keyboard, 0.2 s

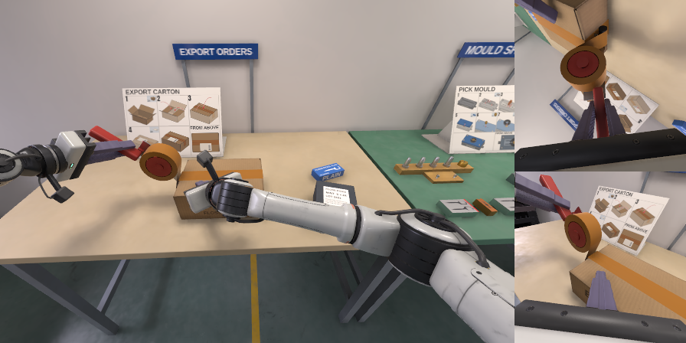R -167 400 446, -49 51 70, 82 0 57, 0. L -383 313 514, 34 36 86, -69 72 -3, 22. Base. Head 4 38. Camera 1371, 0 61 79, 100 0 0

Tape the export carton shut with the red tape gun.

L> d9 r5 j3 x21
